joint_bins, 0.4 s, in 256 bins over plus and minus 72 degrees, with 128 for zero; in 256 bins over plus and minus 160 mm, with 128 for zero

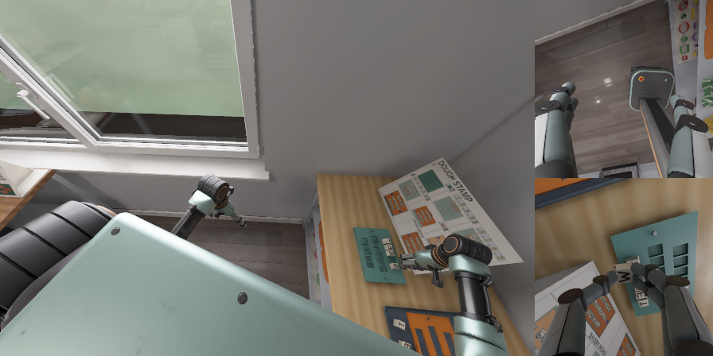R joints 7 28 81 28 -88 -101, 447 -426 93, 0 0 -100, -12 99 0, 18, tips 0 -17 145, 12 17 146, -12 18 146. L joints -17 17 122 17 -104 99, 322 290 154, 0 0 -100, 0 -100 0, 126, tips 0 75 145, 12 -74 147, -12 -74 147. Torso joints 892. Base. Camera 120 28 844, 54 23 -81, 39 -92 0

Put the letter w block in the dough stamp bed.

136 119 117 118 131 108 6 128 126 129 128 129 128 128 129 128 128 128 128 128 128 128 255 128 128 128 128 128 128 128 128 128 128 128 128 128
